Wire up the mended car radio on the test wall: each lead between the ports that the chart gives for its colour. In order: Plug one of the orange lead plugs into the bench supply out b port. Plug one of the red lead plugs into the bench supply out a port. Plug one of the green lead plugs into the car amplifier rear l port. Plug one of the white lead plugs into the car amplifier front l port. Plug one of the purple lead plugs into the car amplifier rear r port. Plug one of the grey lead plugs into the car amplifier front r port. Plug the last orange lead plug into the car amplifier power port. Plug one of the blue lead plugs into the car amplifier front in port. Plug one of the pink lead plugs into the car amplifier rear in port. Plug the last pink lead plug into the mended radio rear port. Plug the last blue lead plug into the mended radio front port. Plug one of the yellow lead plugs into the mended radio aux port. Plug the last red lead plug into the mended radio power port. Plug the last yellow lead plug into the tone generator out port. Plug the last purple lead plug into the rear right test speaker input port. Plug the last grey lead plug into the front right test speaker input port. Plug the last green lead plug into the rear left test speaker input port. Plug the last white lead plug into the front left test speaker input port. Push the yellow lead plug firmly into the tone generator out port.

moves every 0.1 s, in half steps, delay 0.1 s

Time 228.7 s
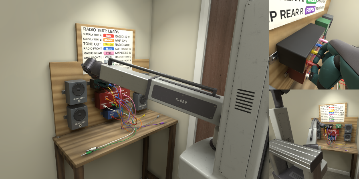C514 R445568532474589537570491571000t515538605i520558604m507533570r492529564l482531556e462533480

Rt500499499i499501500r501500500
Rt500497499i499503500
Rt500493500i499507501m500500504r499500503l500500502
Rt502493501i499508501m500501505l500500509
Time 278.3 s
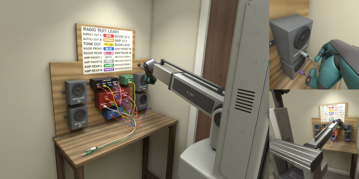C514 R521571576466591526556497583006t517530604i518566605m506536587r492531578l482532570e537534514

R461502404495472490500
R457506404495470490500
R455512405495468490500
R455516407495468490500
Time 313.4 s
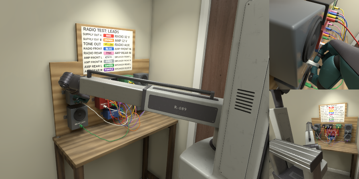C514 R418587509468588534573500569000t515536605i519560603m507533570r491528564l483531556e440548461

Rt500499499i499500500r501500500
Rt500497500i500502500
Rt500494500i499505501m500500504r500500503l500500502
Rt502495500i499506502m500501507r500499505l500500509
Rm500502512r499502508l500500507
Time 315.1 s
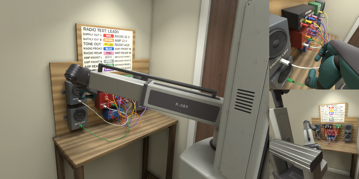C514 R435574490468588535574500568011t517527604i518568605m506537587r492531579l482532570e455538446

R542478456t499490502i499510501
R530484470t499493502
R519490483
R508496494
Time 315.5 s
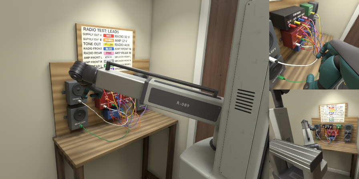C514 R443570481468588535574500567027t516516607i516579606m506537587r492531579l482532570e464534436

hold
hold
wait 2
R502498504
hold
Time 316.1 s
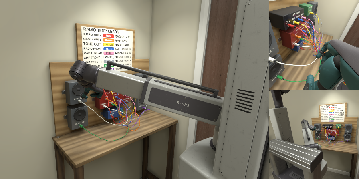C514 R444570480469588535574500567028t516515607i516580606m506537587r492531579l482532570e465533436

hold
hold
R509498513t500504499i500497499
R519498527t501507497i501493499
R530496544t501509497i501490499
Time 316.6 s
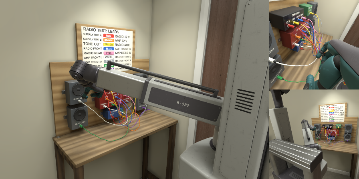C514 R445569482469588535574500567025t516517607i516578606m506537587r492531579l482532570e467533438

R541494560t501510498i501490499
R552492575t500503499i500496498r500500499
R559490585t501512496i502488494m500498497r500499496l501500498
R563490588t500499500i500498501m500499500r500500499l500501500
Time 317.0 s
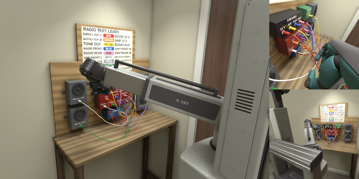C514 R455568496469588535574500567011t517527604i518568604m506537587r492531578l482532570e477532451

R563492590t501500501i500499502m500500501
R561492589t500499501i499501502l500500502
R561490589t501509496i502489494m500500498r500499498l501499499
R561490591502502500500t500501500i500501500m500501500r499500500l501500501
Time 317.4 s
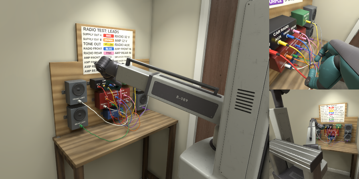C514 R467566513468588535574500567007t517529604i518565605m507536587r492531578l482532570e486531463

R559492591
R557494591i499506503r500500501
R557494591m500500501
R557494591
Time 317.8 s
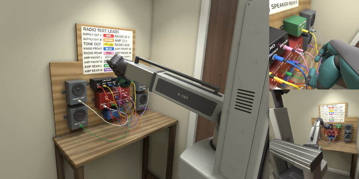C514 R480564533469588535574500567006t517530604i518565604m507537586r491531578l482532570e497529479

R555494593
R553494595
R547498595
R537500586
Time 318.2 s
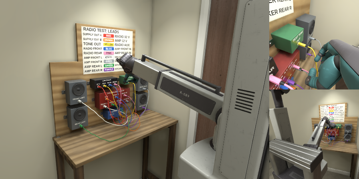C514 R492563553469588535574500567006t518530604i518565605m507537587r491531579l482532571e506528497

R528502574
R517504555
R506504536
R503502516
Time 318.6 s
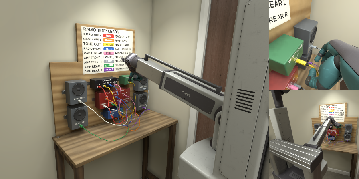C514 R499563570469588535574500567006t518530604i518565605m507537587r491531579l482532571e511528513

hold
hold
R500500502
hold
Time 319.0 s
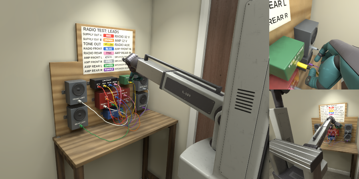C514 R499564571469588536575499567006t518530604i518565605m507537587r491531579l482532571e511528513

R498506504
R496512508
R493518510500500502500
R491522510
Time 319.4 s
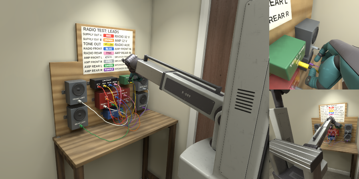C514 R498565572469588536574499567006t518530604i518565605m507537587r491531579l482532571e511529514

R493522510
R496516508
R498508504
R500502502
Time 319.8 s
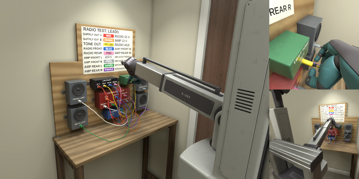C514 R497570573468588536575500567006t518530604i518565605m507537587r491531579l482532571e509533515

hold
Rt500503500i500497500
Rt500505500i500495499
hold
Rt500503500i501495499
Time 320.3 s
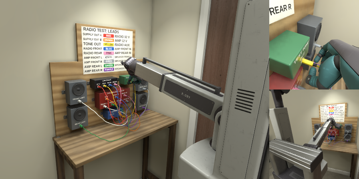C514 R497570573468588536575500567000t518534604i518561604m507537587r491531579l482532571e509533515

Rt500502500i501496499
Rt500502500i501496499
Rt500503500i500496499
Rt500503500i499500500
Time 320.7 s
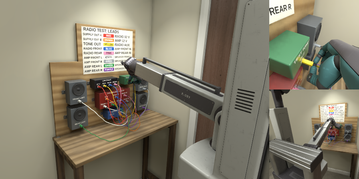C514 R497570574468588536575500567000t518536604i519557603m507537587r491531579l482532571e509533515

Rt500503498i500497498m500500499r500500499
Rt502513491i503488491m500498496r500499496l501500497
Rt503521483i505480483l501499496
Rt504525479i506478480m500498496r500499496l502499496
Rt504526478i506477479m500498496r500499496l502499496
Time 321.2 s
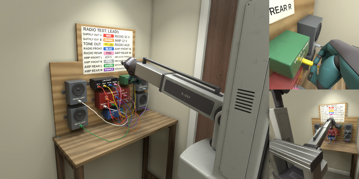C514 R497570573468588536574500567000t517538604i519555602m507535584r492530576l482531567e509533515

Rt505527476i506477478m500498496r500499496l502500496
Rt505528474i506477477m500499496r500499496l501499496
Rm500499496r500499496l501499496
Rm500499496r500499496l500499496
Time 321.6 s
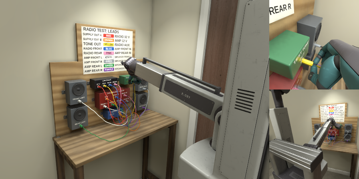C514 R497570574468588536575500567000t517539605i520554602m507533579r492529572l484530562e509533515

R498500502t506528474m500499496r500499496
R496500504m500499496r500499496l500501498
R494500508
R491502512m500500497r500500497l501501499
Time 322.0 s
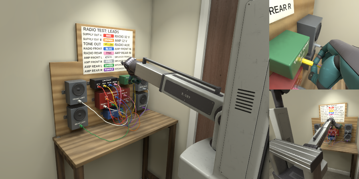C514 R497570574468588536575500566000t516539604i520554602m507532574r492528567l483530558e509533516

R489502513
R487502511
Rm500500498r500501497
R487500509
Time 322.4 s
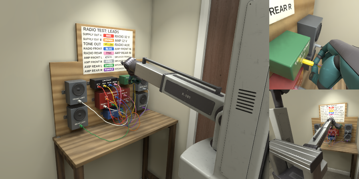C514 R497570574468588536575500566000t515540604i520554602m507532572r492528566l484531557e508534516

hold
hold
R492500508
R494500506500500500500
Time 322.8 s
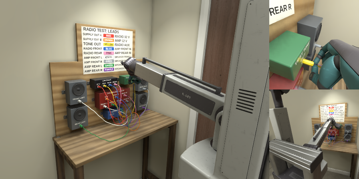C514 R497570574468588536575500566000t515540604i520554602m507532570r492529565l484531557e508534516

R498500504
R500500502t507527476
Rt505520484i504483486m500500503r499500502l500500502
Rt504506495i501497497m500502511r499501506l500500506
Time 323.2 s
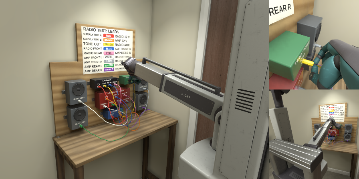C514 R497570574468588536575500566000t515540604i520554602m507532570r492529565l484531557e509533516

Rt502493501i499509503m500502510r499500508l499501512
R498500502t501490502i498511503r500502510l499501508
Rt501490502i497512503m499503508
Rt501495500i499505501r500501503l500501502
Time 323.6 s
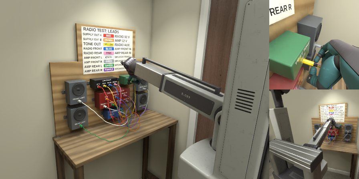C514 R496570574468588536575500566004t517531605i518565605m507534582r492530576l482532567e509533516

Rt501500498i500501500m500501503r500501501l500501504
Ri500498500m500501501
R504496500t500501499
R506490496
R515480489m500500501
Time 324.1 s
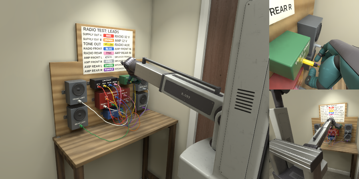C514 R497569574468588536575500566005t518530604i518565605m506536586r492531578l482532570e509532515

R523472477
R536468464
R547464450
R557460439
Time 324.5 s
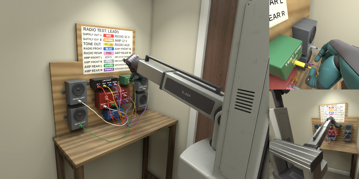C514 R502564569468588536575500566005t518531604i518565605m506536587r492531578l482532570e514528511

R564462433498500500500t500498500i500502500
R557466439t499495501i499505500
R549472449t499492501i499508500
R536480466t499490502i499510500
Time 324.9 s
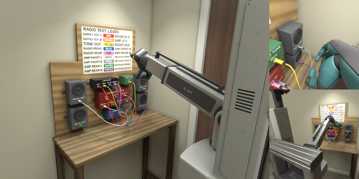C514 R514555554468588536575501566008t518528604i518567605m506536587r492531578l482532570e526522497

R523488481498498498500t499490503i499510502
R510494493t499493502i499507501
R502498500500500500500
hold
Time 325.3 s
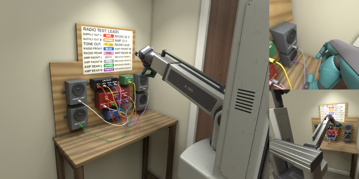C514 R520552548468588535574500567026t516516607i516579606m506536587r492531578l482532570e531519491

hold
hold
hold
hold
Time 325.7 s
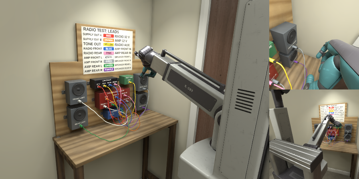C514 R520552549468588535575500567027t516516607i516580606m506536587r492531578l482532570e531519491

hold
hold
hold
hold
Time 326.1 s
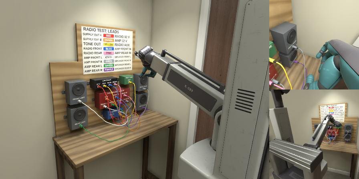C514 R520552549468588535575500567027t516516607i516580606m506536587r492531578l482532570e531519491

done
